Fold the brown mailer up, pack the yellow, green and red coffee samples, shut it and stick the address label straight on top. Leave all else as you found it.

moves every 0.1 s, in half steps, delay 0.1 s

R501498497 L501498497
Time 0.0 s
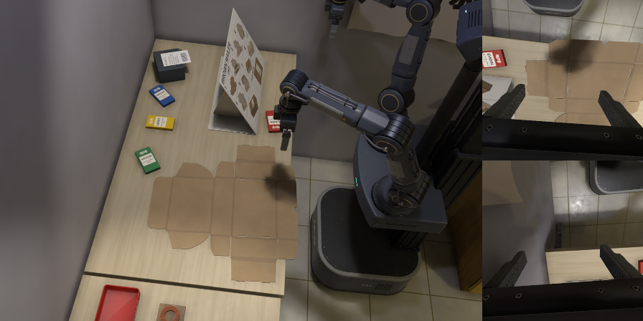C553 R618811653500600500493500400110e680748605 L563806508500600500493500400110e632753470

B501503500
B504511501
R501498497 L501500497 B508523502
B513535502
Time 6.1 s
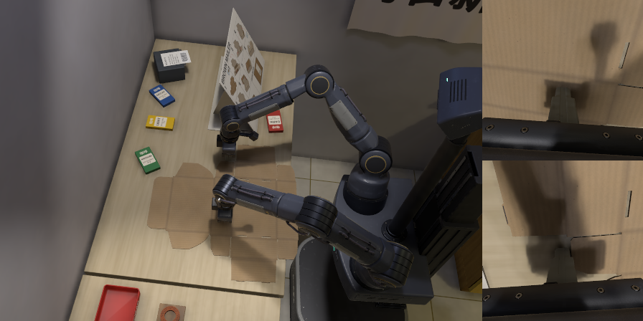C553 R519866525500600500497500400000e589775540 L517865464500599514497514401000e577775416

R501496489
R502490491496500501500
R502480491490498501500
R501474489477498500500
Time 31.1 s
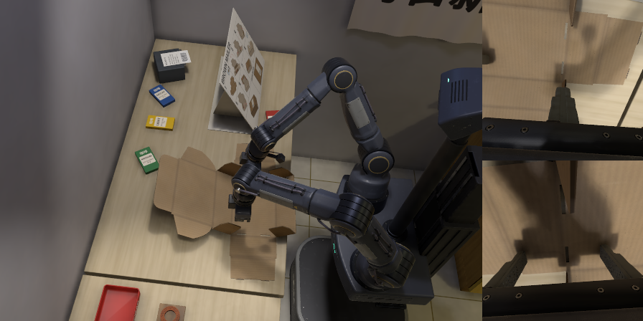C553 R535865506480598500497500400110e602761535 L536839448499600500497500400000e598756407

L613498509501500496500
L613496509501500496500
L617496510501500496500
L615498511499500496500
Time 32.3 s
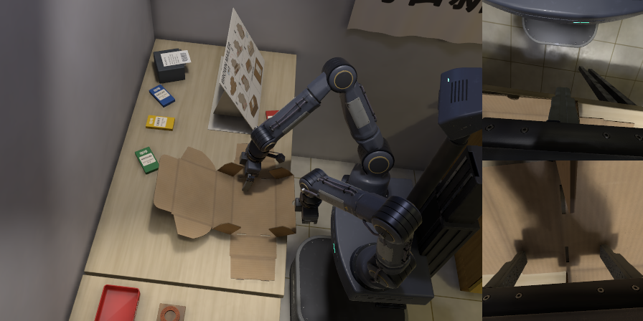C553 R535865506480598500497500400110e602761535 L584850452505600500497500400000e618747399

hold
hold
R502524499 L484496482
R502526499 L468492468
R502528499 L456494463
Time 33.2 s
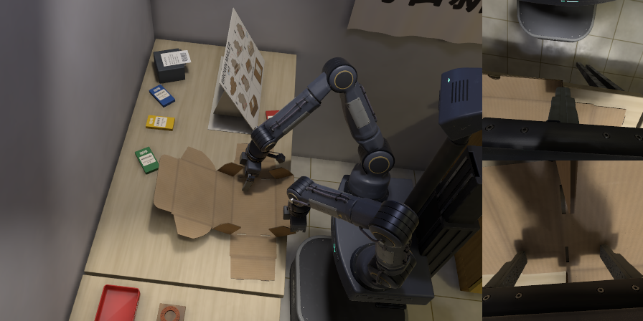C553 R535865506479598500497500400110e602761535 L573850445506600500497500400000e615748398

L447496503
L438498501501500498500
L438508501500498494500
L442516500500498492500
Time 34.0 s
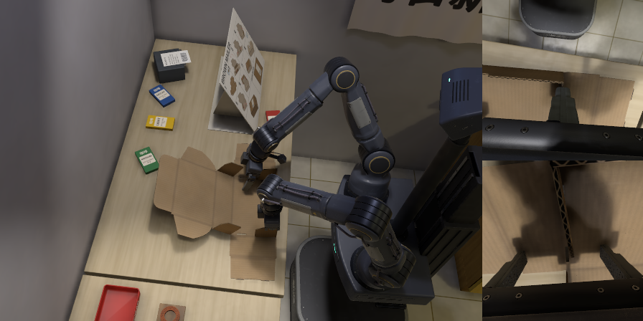C553 R535865506471596501497500400110e604759534 L556849446512599500497501400000e602753403

R501524502504500534500
R501524502502502530500
R501524502503502526500e501478415 L493516498
R502524501502500514500e493486419 L485488498499500502500
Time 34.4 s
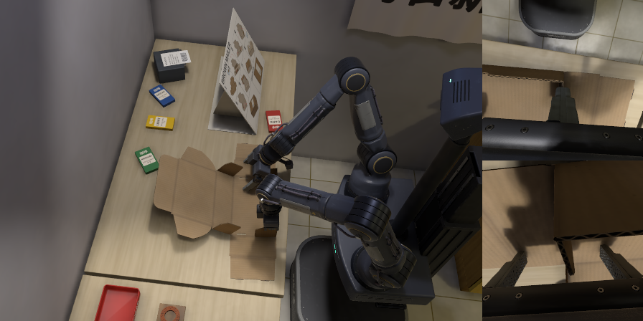C553 R535865506448586501497500400110e610754524 L556849446512599500497501400000e602754404

L470452498499500504500
L447440503500500508500
R502526501 L421458506500500508500
L401486503500500506500
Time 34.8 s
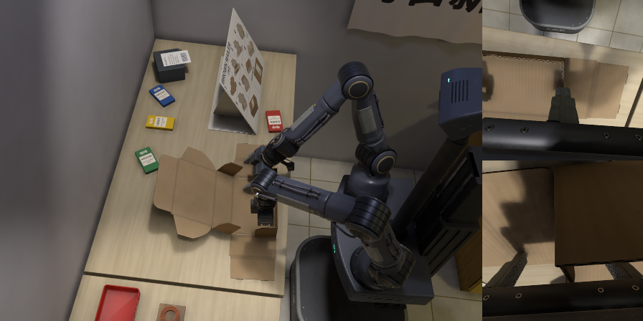C553 R535864506446584501497500400110e610752520 L545840446508600500497500400000e600754404

L395498503500500508500
L395500503500500508500
L397500504500500508500
L395500503500500508500
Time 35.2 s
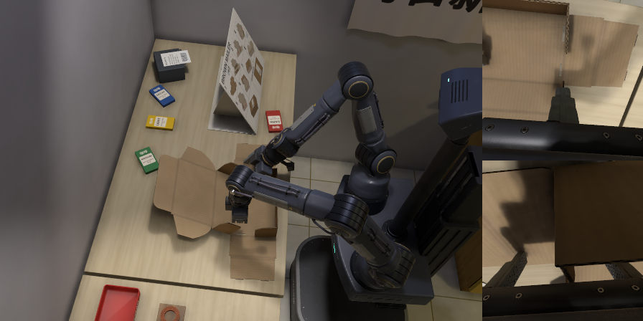C553 R535864506446584501497500400110e610752520 L524840446504600500497500400000e589762410

L395500503500500508500
L426526502500500508500
L463560502500500508500
L490560501500500508500
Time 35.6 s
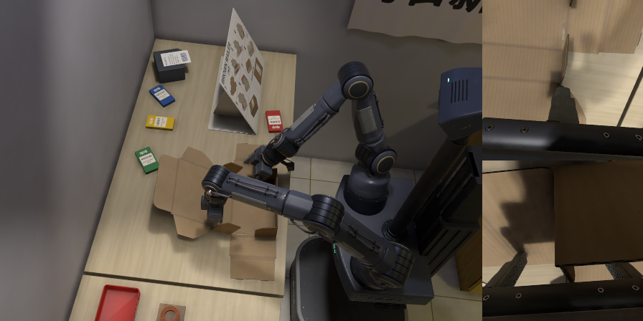C553 R535864506446584501497500400110e611752520 L508845447498600500497500400000e579772415

hold
hold
hold
R504522501 L513506501500500506500
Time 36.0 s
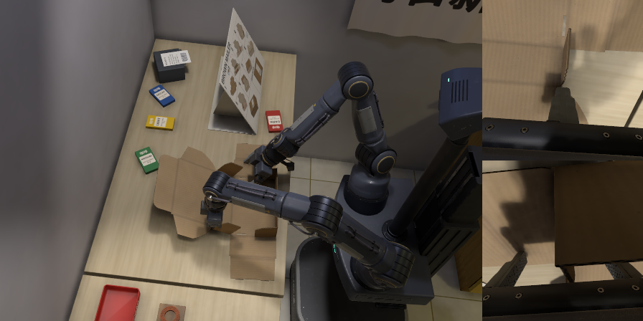C553 R535864506446584501497500400110e610752520 L508849447496600500497500400000e579772415

R504520501 L529510500500500515500
L546500499500500521500
L558492498500500523500
L564496498501500525500
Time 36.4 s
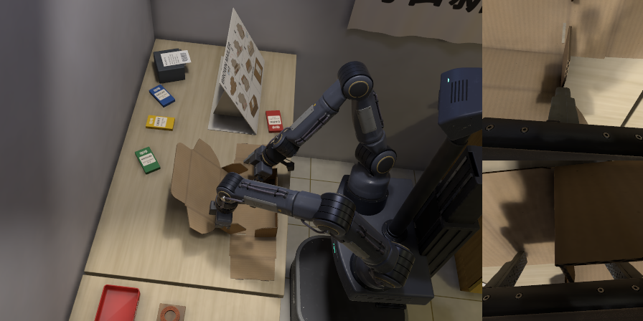C553 R535864506447585501497500400110e611752520 L515848446482598501497500400000e589762411

L566504498501500527500
L562512497501500525500
R504520501501500498460 L553516497500500521500
R504514499501500498460 L532514497499500511500
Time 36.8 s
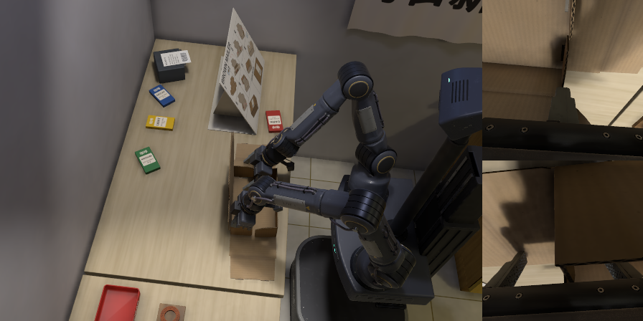C553 R535864506447584501497500400110e610752520 L526848446464593502497501400000e603753409

R504508499501500498460 L516512499499500502500
R502508499501500498460
R503508503502500499460
R501508504500500500460
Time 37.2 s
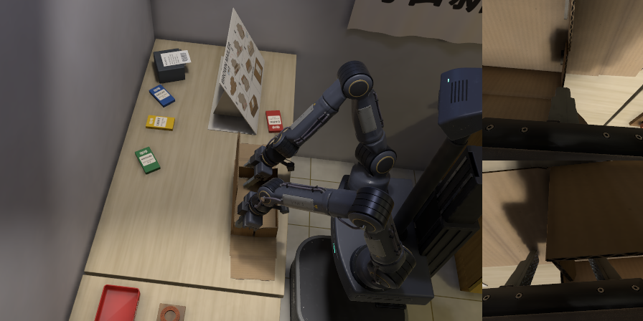C553 R535864505448585501498500400061e611753521 L528848446461592502497500400000e605752409

R501508504500502500460
R501508502500500500460
R501508498501498502467
hold
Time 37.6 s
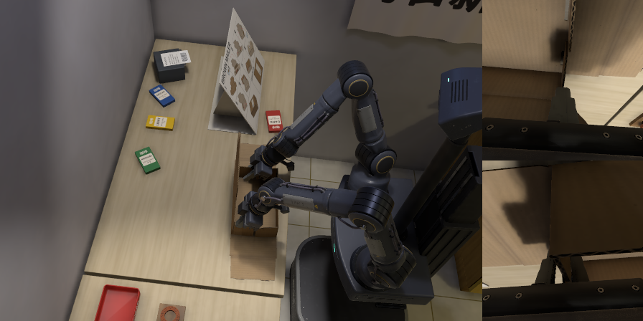C553 R535864506448585501498500400005e611753522 L528848447462592502497500400000e605752409

hold
hold
L523490471499498496500
L544474444500498492500
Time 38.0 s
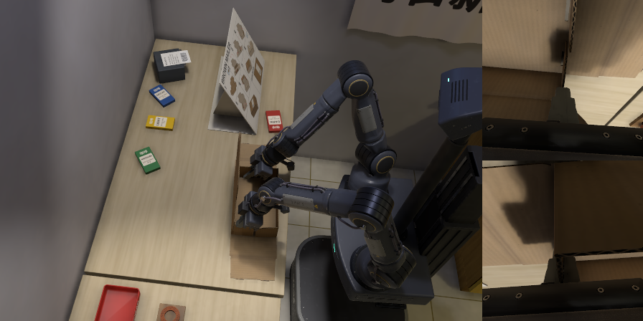C553 R535864505448585501498500400003e611752521 L530848445463593501497500400000e606751408

R500508500502504499505 L541474418500500485500
R500510500501502498500 L526492407498500480500
L514506396498500478500
L510512397500500477500
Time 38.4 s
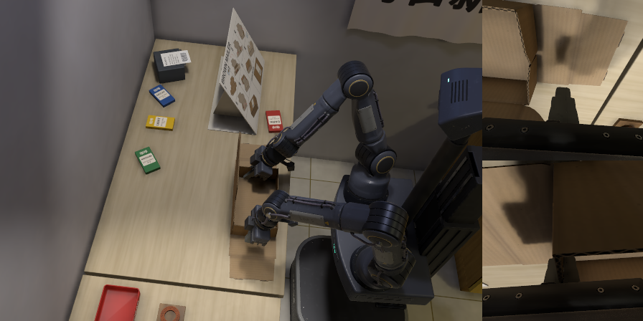C553 R535864505448585501498500400003e611753521 L536845426474597501497500400000e612750396

L511520399500500477500
L510532405500500477500
L507556429498500478500
L504578449498500478500
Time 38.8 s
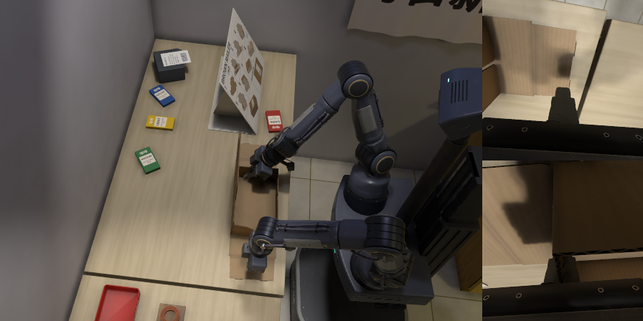C553 R535864505448585501498500400003e611753521 L538852408490600501497500400000e608752390

L503576474499500482500
L503556489499500488500
L501530498
L501510498499500498500
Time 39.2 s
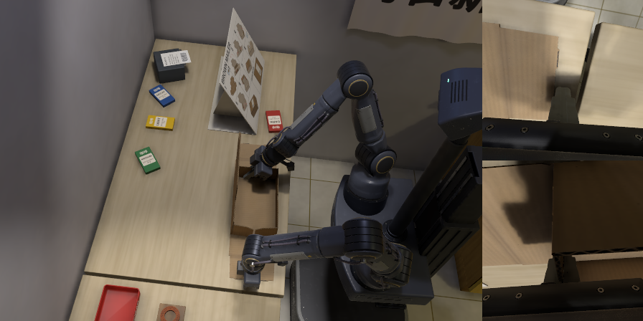C553 R535864505448585501498500400003e611752521 L538864404500600500497500400000e598757391

hold
L501498502
hold
hold
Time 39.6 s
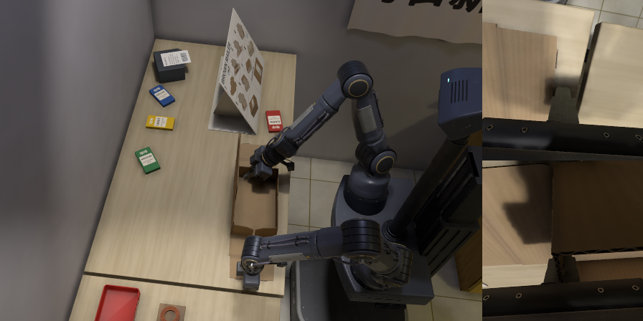C553 R535864505448585501498500400003e611753521 L538864404500600500497500400000e598757391

hold
L501500502
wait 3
R501510502501500496500 L500506500500502500500
R501510502500500494500 L498512501
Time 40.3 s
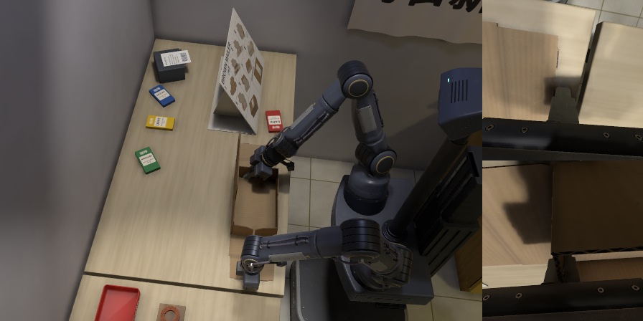C553 R535864505448586501498500400003e611753522 L538865404500600500497500400000e597758391

L499512502501502502500
L501506504
L502502508
L501498512
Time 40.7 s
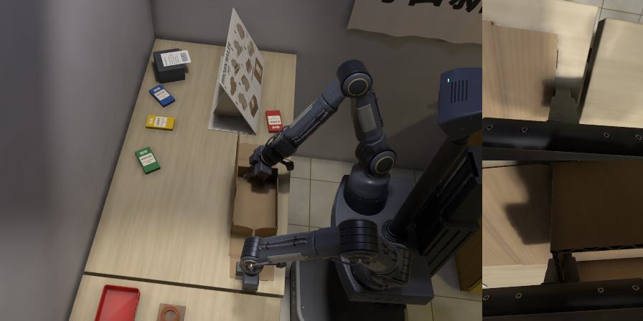C553 R535864505449586501498500400003e610753523 L537866405499600500496500400000e597758392

L501490512
L502478506
L502468508504500499500
L501464512508500500500
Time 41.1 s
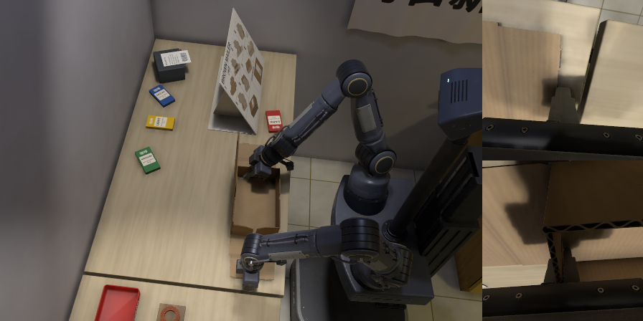C553 R535864505450586501497500400003e610753523 L538863406500600500496500400000e598757392

L501464516515500500500
L501462525519500501500
L502464530516500499500
L503466539515502500500
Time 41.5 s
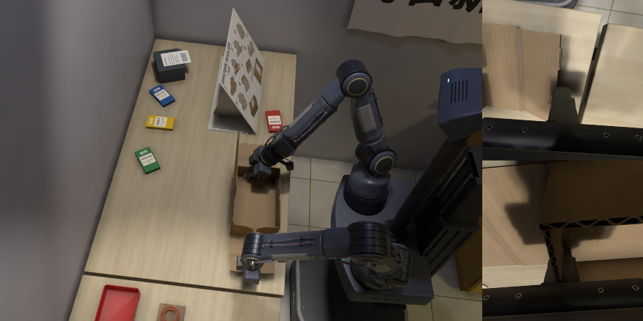C553 R535864505450587502497500400003e610753523 L538856409500599510496510401000e602756389

L504472551
L504480559
L503498568502500499500
L503516562
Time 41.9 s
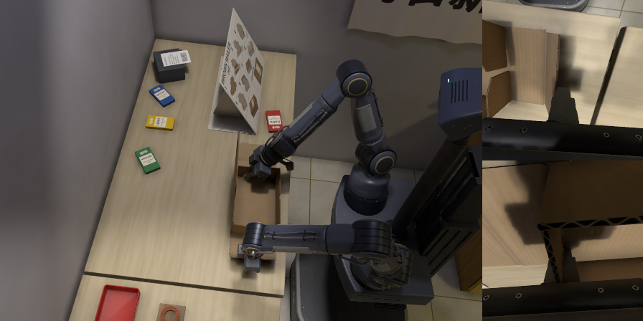C553 R535864505450586502497500400003e610753523 L538852419500599513496513401000e602755391

L503540539496500501500
L504560513490500501500
L504564499487500499500
L501554498490500501500
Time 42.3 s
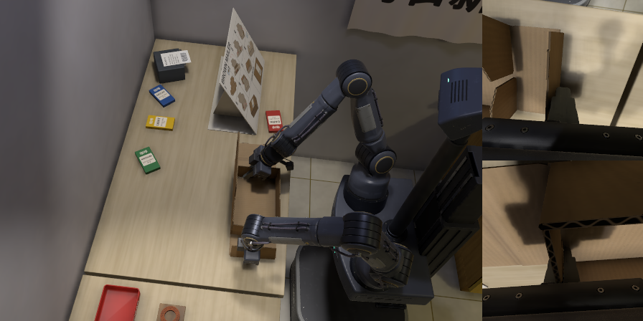C553 R535864505450586502497500400003e610753523 L538862424500600508496508400000e597757396

L501534504
L503514510
L503504510
hold
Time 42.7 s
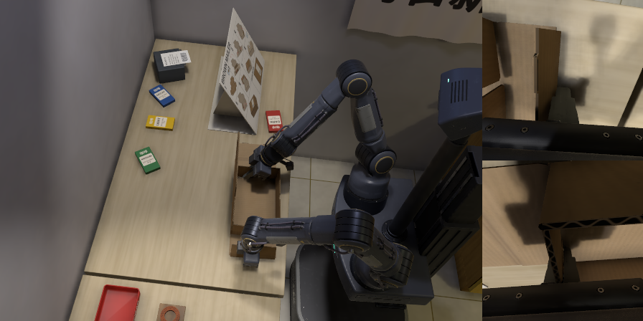C553 R535864505450586502497500400003e610753523 L538866424500600505496505400000e595758398

hold
R504512499499500498490 L503494510501502504500
L503484512504502507500
L502472514508502512500
L501466516511502518500
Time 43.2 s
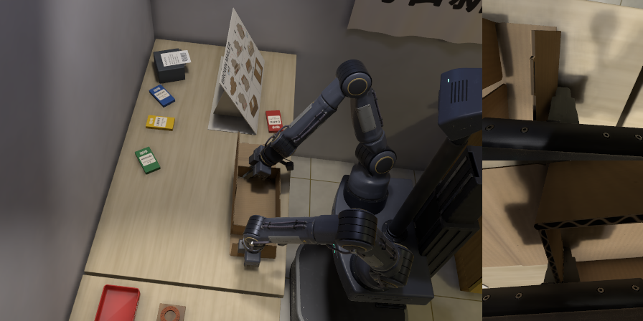C553 R535864505450587502497500400003e610753523 L538863424495600507495507400000e598757397

L502460522512502521500
L501460527513502523540
L502460535518504526540
L503464539522506525540
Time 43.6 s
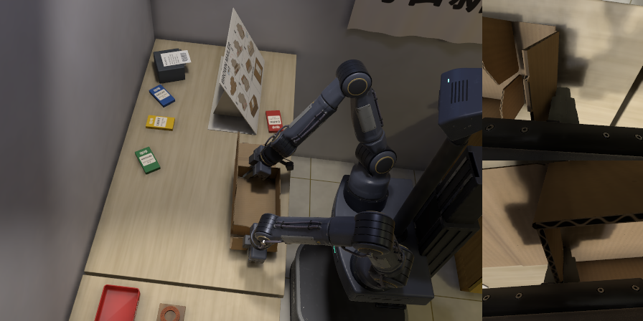C553 R535864506450587502496500400003e610753523 L538856428479597516493515401000e607752392

L503468539525508522540
L500474537528510519540
L500482537531512520537
R502512499 L500488537529514521500
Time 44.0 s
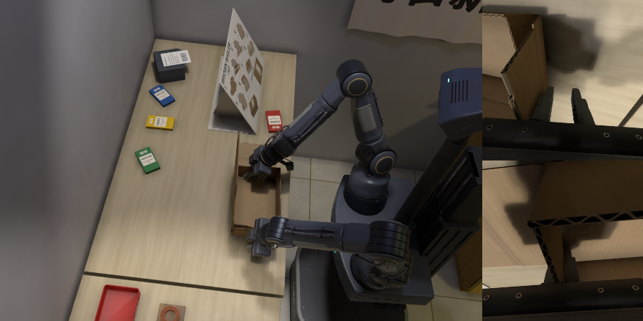C553 R535864506450587502496500400003e610753523 L538849434470589535485532407044e612752385

L493488535529514521500
L492486538528514519500
R502512499502498499500 L495492541523510514500
L499494548513506511500
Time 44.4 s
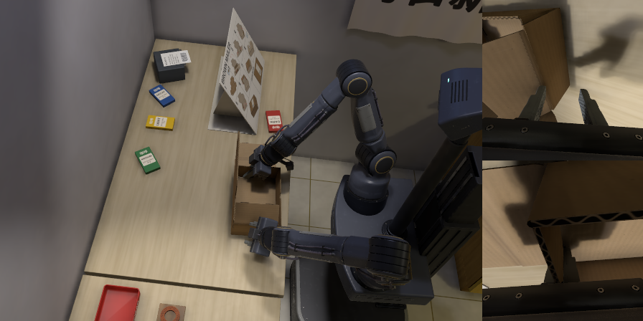C553 R535864506450587501496499400003e610753524 L537848440464577553473546415048e611755377

L503500555502502506500
L506506559492496502500
L505514540481490499500
L506516521473486499500
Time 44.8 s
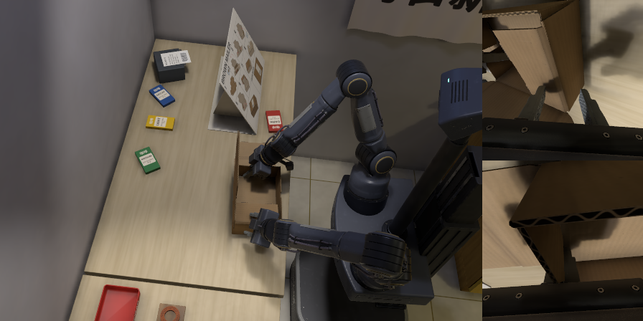C553 R535864506450587503495500400003e610753523 L537848450461578549474542413050e609753385

L506520507469484501500e515474598
L506524500467482501500e519480603
L506528498465480502500e521486617
L506526500463480502500
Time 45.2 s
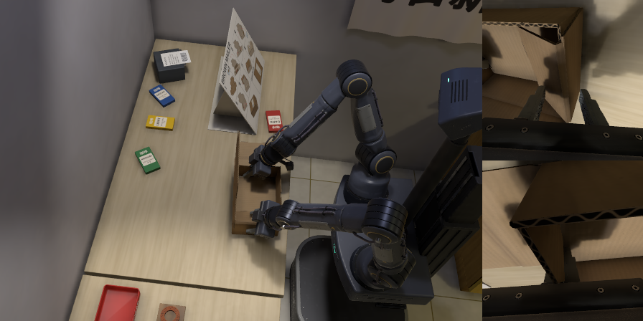C553 R535864506450587503495500400003e610753523 L539853451456586526485522404050e613749406

L506524498463482502500
L505522496468484503460
L502520493476486503460
L499520490486492502460
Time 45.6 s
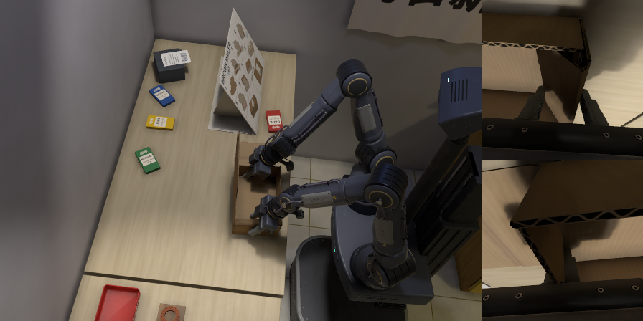C553 R535864506450587503495500400003e610753523 L540858451453588502496500400050e618750428

L499518484494496500500
L499516484498498499463
L500510485
L500508485
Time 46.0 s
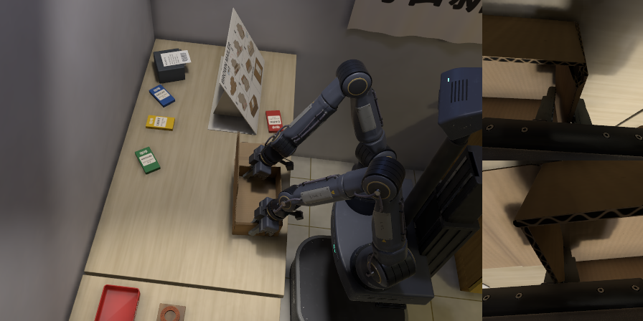C553 R535864506450587502496500400003e610753523 L539861448453588499498498400013e616751431

L499506490
L501504487
hold
L499502488
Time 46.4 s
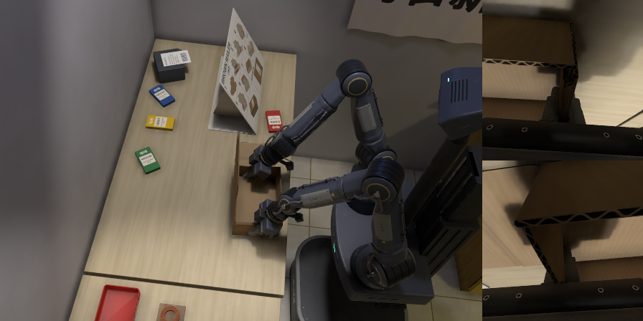C553 R535864506450587502496500400003e610753523 L539861447453588500497498400009e616751430

L499504490496500501500
L499506490497500505500
L500510492498500507500
L502518491496500507500
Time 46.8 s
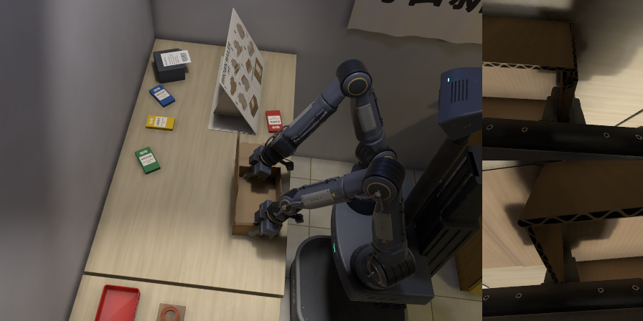C553 R535864505450587502496500400003e610753523 L539861447450587500497499400009e617751431

L502522491495500505500
L502524491497498503500
L502524491496498501500
L502524491
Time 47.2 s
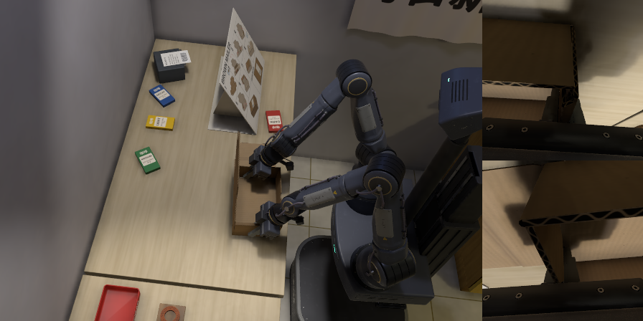C553 R535864505450587502496500400003e610753523 L539862447448585501497499400009e618752435

L502524491
R502512499
hold
L502522491
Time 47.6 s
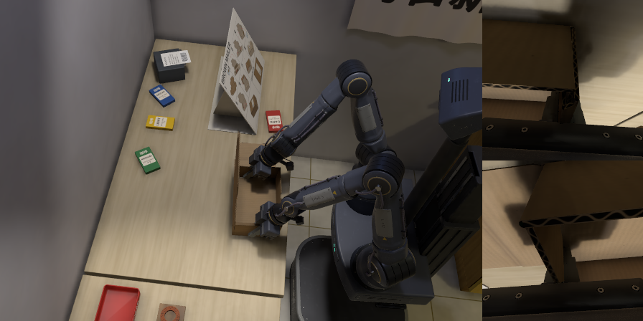C553 R535864505450587502496500400003e610753523 L539863447448586500497499400009e617752435

hold
L502526491
L502532491
L502534491
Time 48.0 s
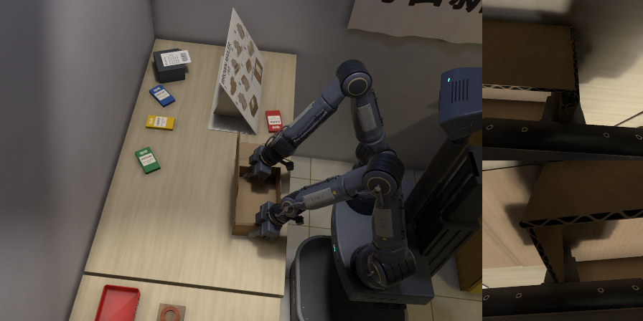C553 R535864505450587502496500400003e610753523 L539863447449586500497499400010e617752435

hold
hold
hold
hold
